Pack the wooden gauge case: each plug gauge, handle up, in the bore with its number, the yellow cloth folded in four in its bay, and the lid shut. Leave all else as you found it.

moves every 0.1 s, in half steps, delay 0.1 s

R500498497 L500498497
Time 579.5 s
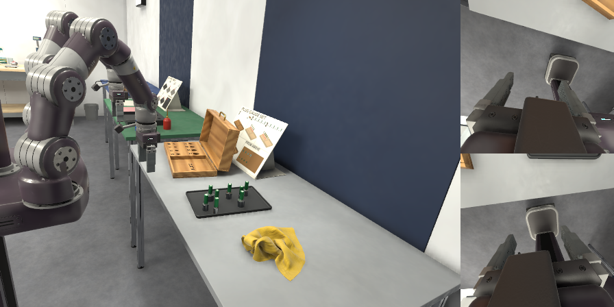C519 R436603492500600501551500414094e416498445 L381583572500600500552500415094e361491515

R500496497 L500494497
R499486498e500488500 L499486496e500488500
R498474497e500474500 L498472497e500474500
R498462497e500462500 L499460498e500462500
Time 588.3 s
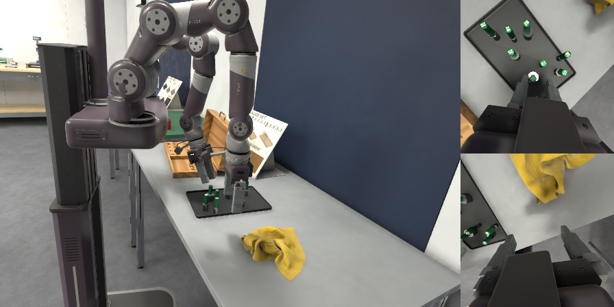C519 R514603438500600500522500402094e499478439 L493616499537591480452501412036e478495507

L506538509
L502542504
L499538502
L497528500500500500464
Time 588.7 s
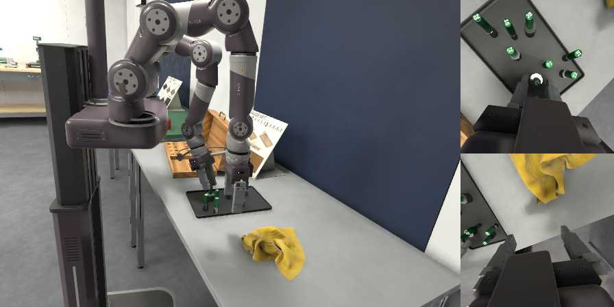C519 R514604438500600500522500402094e499478439 L495625500537591480452501412036e481503508

L496514502
L496504502
hold
hold
hold
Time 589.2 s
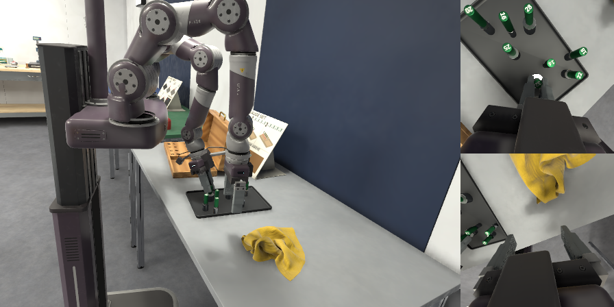C519 R514604438500600500522500402094e499478439 L495628500537591480452500412015e482507508

L497496500
L497474500
L499446502
L498414506
L494398515498496499500
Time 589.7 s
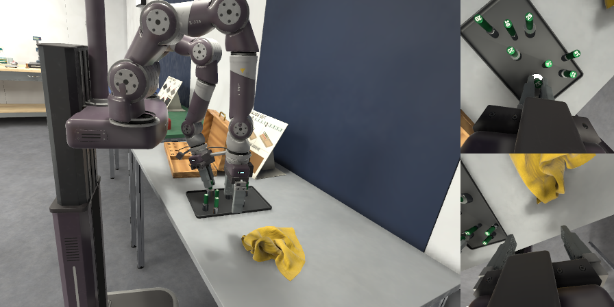C519 R514604438500600500522500402094e499478439 L495620500537591480452501412015e481501508

L486418551498488499500
L479452593500478500500
L474478616500474500500
L473492625500472500500
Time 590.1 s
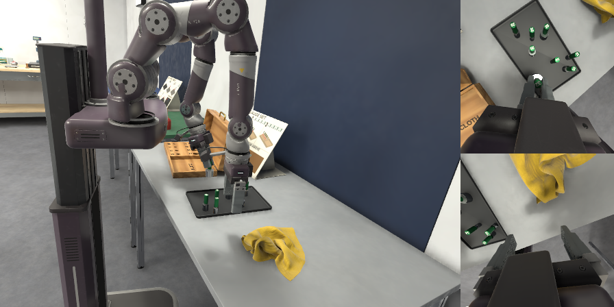C519 R513603438500600500522500402094e499478439 L492606513539591484461500408015e477485518

L469498627500470500500
Re498500499 L468498625501470498500e494508633
L468498625503470500500
L468498625502470501500
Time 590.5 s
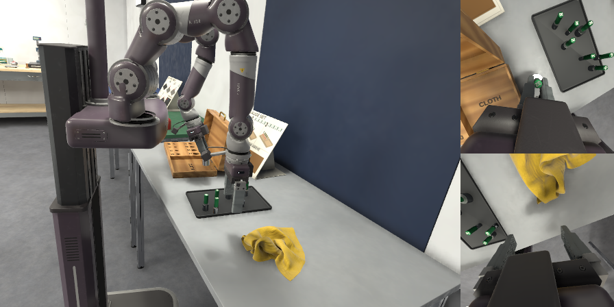C519 R514603438500600500522500402094e499478439 L486605539542590491481499402015e477486545

R497498500 L470498626502470501500
L470498626501470498500
L469498627501470498500
L469496627502470501500
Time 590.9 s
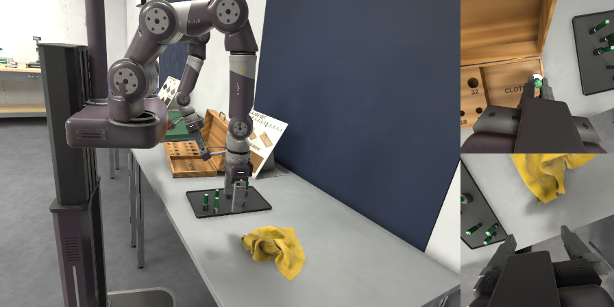C519 R514603438500600500522500402094e499478439 L480605566543590500501499400015e466485571

L469496627502470501500
L468498625502470501500
L470498626502470501500
L472504620502472501500
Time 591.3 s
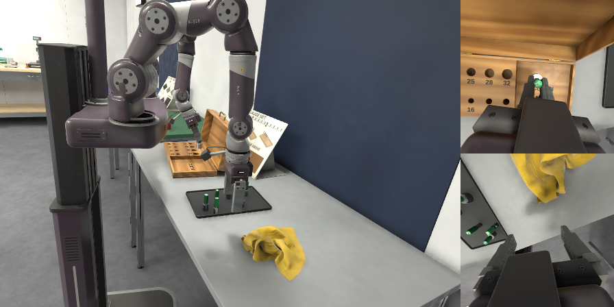C519 R513603438500600500522500402094e499478439 L474605592541591509522499402015e451484586

L475526595503478500500
L481548565503484500500
L491554533
L495548511500496500500
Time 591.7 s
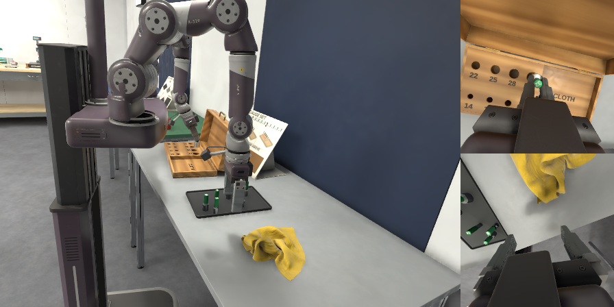C519 R513603438500600500522500402094e499478439 L470612610540591515535500406015e445489596

L497526500
hold
L498498496
L498498496
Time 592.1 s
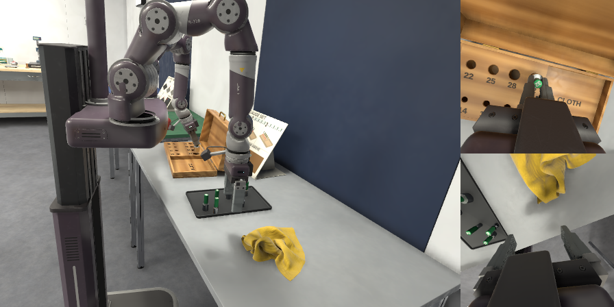C519 R514603438500600500522500402094e499478439 L469617610539591515536500407015e445496598

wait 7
L500496497
hold
L498496496
hold
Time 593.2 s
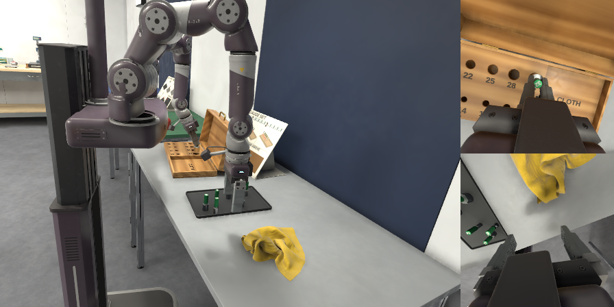C519 R513603438500600500522500402094e499478439 L470617610539591515536500407015e445496598

hold
hold
L498502499
L497506500
L496508502
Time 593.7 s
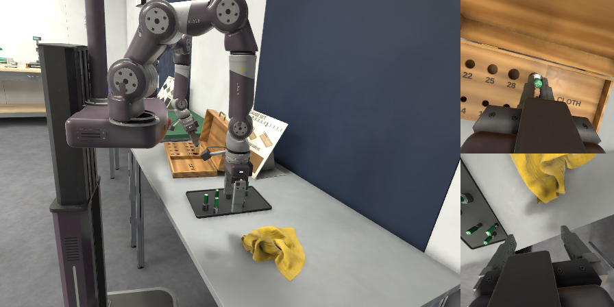C519 R513603438500600500522500402094e499478439 L469618610539591515536500407015e445496598

L496508502
L497508500
L498508499
L498508499
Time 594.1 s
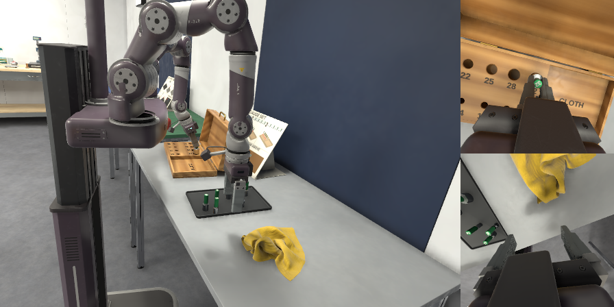C519 R513603438500600500522500402094e499478439 L469621611540591515536500407015e445499599

L498508496
L498508496
L500510497
L500510497
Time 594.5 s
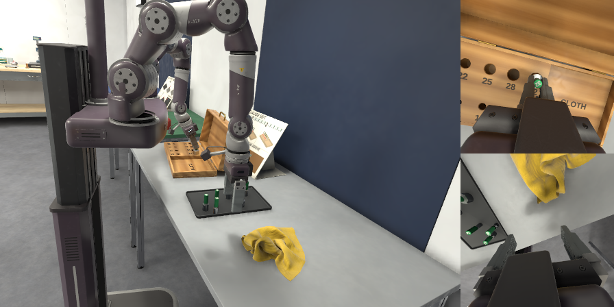C519 R513603438500600500522500402094e499478439 L469623611539591515536500407015e445501600

L500508497
L498508496
L500508497
L500506497
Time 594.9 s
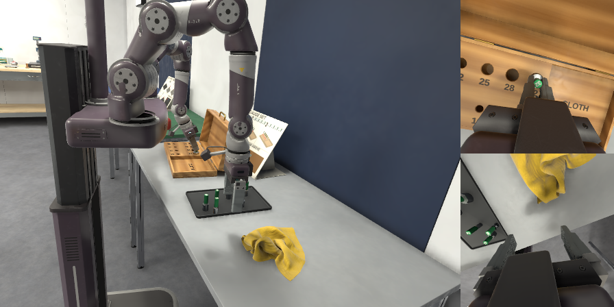C519 R513603438500600500522500402094e499478439 L469626611539591515536500407015e445504600

hold
hold
L498500496500500500515
hold
hold
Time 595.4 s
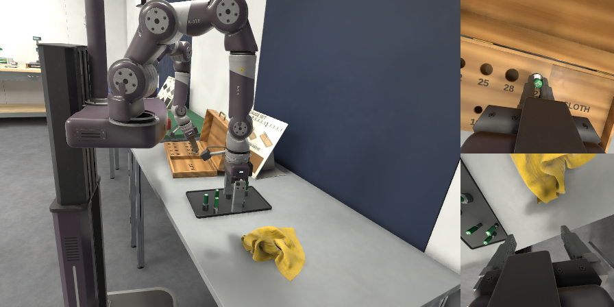C519 R513603438500600500522500402094e499478439 L469626611539591516536500407015e445505600

L498498499
L498484499500500500503
L498458499
L506434485501500498503
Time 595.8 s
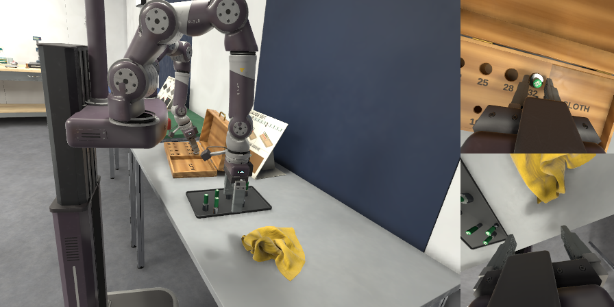C519 R514603438500600500522500402094e499478439 L469626611539591515536500407033e445504600

L518426454500502500500
L532438420500504500500
L544470392500506500500
L550494376500506500500
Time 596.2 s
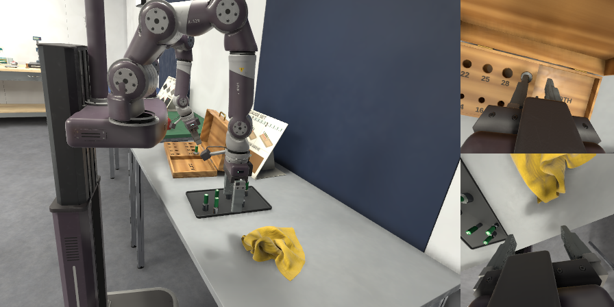C519 R513603438500600500522500402094e499478439 L473612602539591515535501406036e449491592

L551502372498506499500
L551502372498508499500
L550502374498508499500
L550502374500508500500
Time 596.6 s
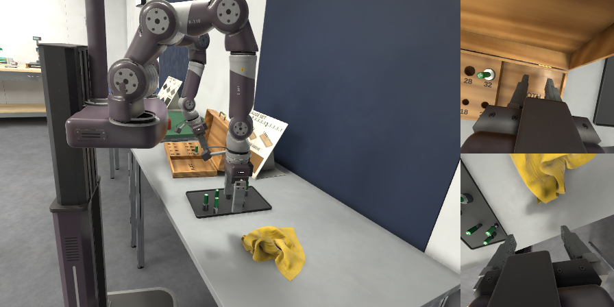C519 R514603438500600500522500402094e499478439 L484612576540591514531501405036e468491574

L551502372
L553502373498506499500
L552502375498508499500
L552502375498508499500
